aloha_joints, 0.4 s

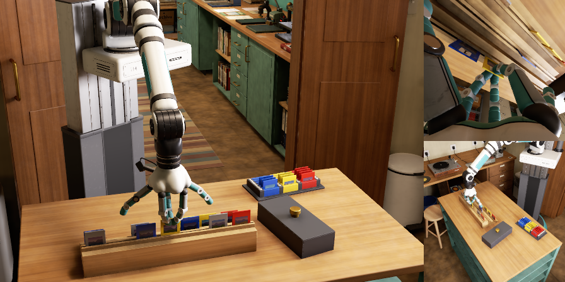R joints 30 69 59 0 51 -72, 657 -339 121, 0 0 -100, 74 67 0, 148, tips 0 -119 127, 7 -2 145, 69 95 129, -6 8 147, -10 -4 147. Torso joints 860. Base. Camera 1633 -1193 858, -65 66 -38, 72 70 0
[0.518, 1.207, 1.037, 0.005, 0.893, -1.255, 0.94, 0.000, -0.119, 0.127, 0.007, -0.002, 0.145, 0.069, 0.095, 0.129, -0.006, 0.008, 0.147, -0.010, -0.004, 0.147, 0.860, 0.000, 0.000, 0.000]

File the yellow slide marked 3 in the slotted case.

[0.456, 1.066, 1.237, 0.007, 0.826, -1.202, 0.91, 0.000, -0.119, 0.127, 0.001, 0.001, 0.141, 0.069, 0.095, 0.129, -0.004, 0.002, 0.144, -0.004, -0.001, 0.143, 0.860, 0.000, 0.000, 0.000]
